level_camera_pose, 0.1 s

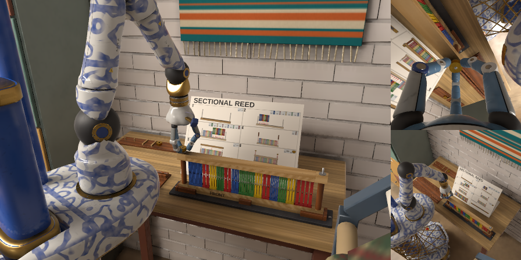R -59 491 1007, 1 100 0, -100 1 -1, 23, tips 0 -20 146, 16 9 145, -17 10 146. Base. Camera 664, -1 39 92, 100 3 0
R485623502501600500400501499023t500500500i500500500m500500500 B500500500

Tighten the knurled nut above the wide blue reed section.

R485623502501600499400501507007t500505498i494497497m507496497
